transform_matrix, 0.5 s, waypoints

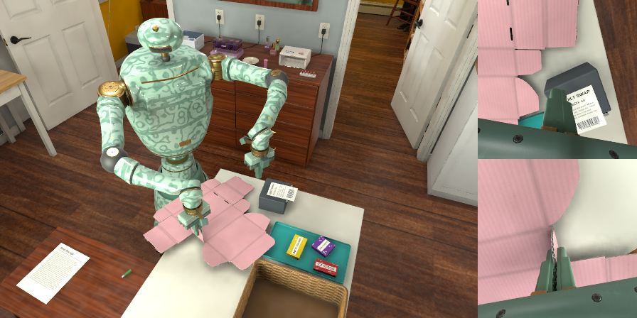R 590 -166 64, 6 0 -100, 21 -98 1, 2. L 543 143 156, -1 0 -100, 0 100 0, 0. Base. Camera 1321 -437 1088, -64 40 -66, 54 84 -1
right matrix: 0.975 0.215 0.057 0.590 0.215 -0.977 0.005 -0.166 0.057 0.008 -0.998 0.064; gripper: 0.002
left matrix: -1.000 0.003 -0.007 0.543 0.003 1.000 0.001 0.143 0.007 0.001 -1.000 0.156; gripper: 0.000
base: 0.000 0.000 0.000

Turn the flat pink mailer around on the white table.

right matrix: 0.958 0.285 0.001 0.604 0.285 -0.958 -0.003 -0.141 0.000 0.004 -1.000 0.041; gripper: 0.030
left matrix: -1.000 0.012 -0.005 0.542 0.012 1.000 -0.001 0.142 0.005 -0.001 -1.000 0.157
